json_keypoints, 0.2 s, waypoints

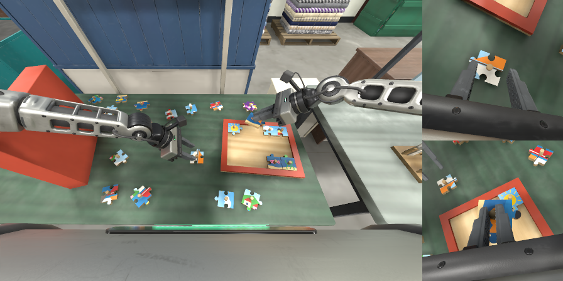R 454 -163 161, 24 67 -71, 94 -34 0, 10. L 364 75 66, 8 -57 -82, -99 -15 0, 44. Base. Head 0 57. Camera 110 0 533, 55 0 -84, 0 -100 0
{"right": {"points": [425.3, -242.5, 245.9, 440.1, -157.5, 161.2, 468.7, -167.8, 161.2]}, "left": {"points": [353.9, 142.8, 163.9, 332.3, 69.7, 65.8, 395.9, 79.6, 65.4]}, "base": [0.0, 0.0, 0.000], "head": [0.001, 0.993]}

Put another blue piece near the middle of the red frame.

{"right": {"points": [401.9, -217.0, 213.9, 402.1, -131.4, 129.2, 422.4, -133.8, 129.3]}, "left": {"points": [354.4, 144.7, 159.8, 332.5, 71.9, 61.5, 396.2, 81.8, 61.2]}, "base": [0.1, 0.0, 0.000]}
